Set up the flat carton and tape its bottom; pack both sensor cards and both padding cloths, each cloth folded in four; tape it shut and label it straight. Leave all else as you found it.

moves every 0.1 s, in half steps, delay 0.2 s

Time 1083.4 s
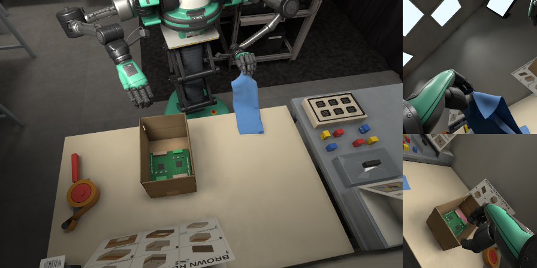C559 R451656380505600492556491418045t515517625i521577625m504577626r488577621l472579610e374635457 L550686440515527405495596527000t515455622i522442625m504445625r488450622l473448609e608665535

L502498489503500500500
hold
hold
L500500500
hold
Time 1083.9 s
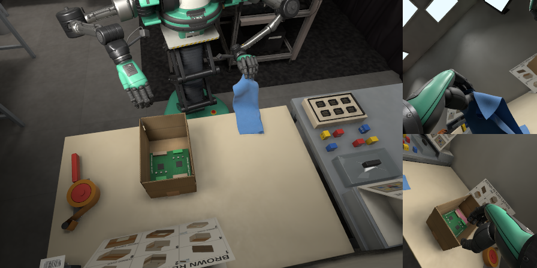C559 R451656380505600493556491418045t515517625i521577625m504577626r488577621l472579610e374635457 L551686435515530406495595530000t515455622i522442626m504445625r488450622l473448609e608664533

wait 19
L502498494507500501500
L505498485514500502500
L507496477521500503500
L508496473526500504500
L508496473530502505500
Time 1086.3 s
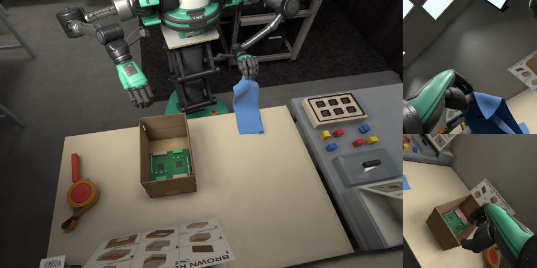C559 R451656380505600493556491418045t515517625i521577625m504577626r488577621l472579610e374635457 L552686434515535408494594535000t515455622i522442626m504445625r488450622l473448609e609663533

L508496473530502505500e509472489
L506496471529502504500m501510495
L506498471529502504500
L508500473530500505500
L508498475530500505500
